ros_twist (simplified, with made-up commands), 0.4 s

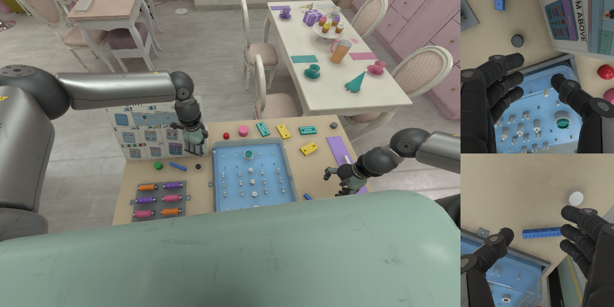R 271 -454 119, 0 0 -100, -87 -50 0, 56, tips 0 -38 145, 23 36 147, 0 36 147, -23 36 147. L 499 81 152, -1 0 -100, 89 -46 0, 32, tips 0 26 145, 23 -24 147, 0 -24 146, -23 -24 147. Base. Camera 119 -6 782, 46 -6 -88, -12 -99 0

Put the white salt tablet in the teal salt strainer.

right_twist: {linear: {x: 0.000, y: 0.003, z: 0.002}, angular: {x: 0.00, y: 0.00, z: 0.00}}
right_gripper: {position: 0.056}
right_thumb: {thumb_x: 0.000, thumb_y: 0.000, thumb_z: 0.000}
right_index: {index_x: 0.000, index_y: 0.000, index_z: 0.000}
right_middle: {middle_x: 0.000, middle_y: 0.000, middle_z: 0.000}
right_ring: {ring_x: 0.000, ring_y: 0.000, ring_z: 0.000}
left_twist: {linear: {x: 0.000, y: 0.003, z: 0.000}, angular: {x: 0.00, y: 0.00, z: 0.00}}
left_gripper: {position: 0.032}
left_thumb: {thumb_x: 0.000, thumb_y: 0.000, thumb_z: 0.000}
left_index: {index_x: 0.000, index_y: 0.000, index_z: 0.000}
left_middle: {middle_x: 0.000, middle_y: 0.000, middle_z: 0.000}
left_ring: {ring_x: 0.000, ring_y: 0.000, ring_z: 0.000}
cmd_vel: {linear: {x: 0.044, y: 0.123}, angular: {z: -0.101}}
